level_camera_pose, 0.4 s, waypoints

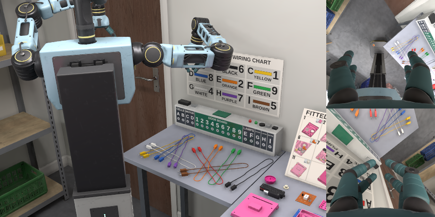R 107 562 1744, -21 97 7, -96 -19 -21, 18, tips 19 -17 131, 19 17 131, -19 17 131, -19 -17 131. L -305 406 1702, 0 100 0, 99 0 11, 112, tips 19 66 131, 19 -66 131, -19 -66 131, -19 66 131. Base. Camera 936, -2 40 91, 100 5 0
R527641686479597507404481479018t500500500i500500500m500500500r500500500 L424602676500600500599500511112t500500500i500500500m500500500r500500500 B500500500

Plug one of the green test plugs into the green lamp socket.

R546674666482597515403480513019i500501499m500501499r500499499 L424601675
